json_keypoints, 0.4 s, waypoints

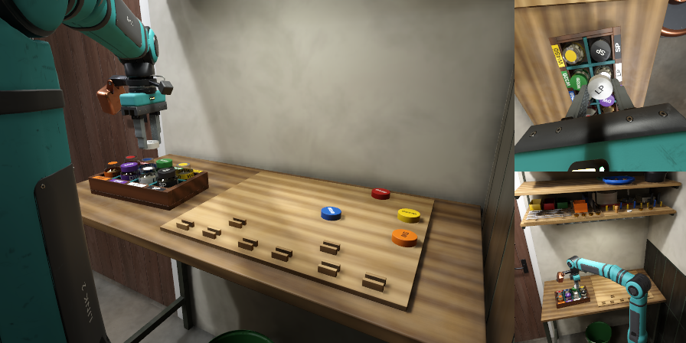R 531 318 149, 0 -1 -100, -100 -10 0, 42. Camera -64 -295 331, 84 44 -31, 46 -89 -2
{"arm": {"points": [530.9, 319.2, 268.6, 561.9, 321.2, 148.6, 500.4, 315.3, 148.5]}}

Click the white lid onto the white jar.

{"arm": {"points": [524.4, 331.5, 260.8, 550.6, 334.3, 140.9, 499.0, 328.8, 140.7]}}
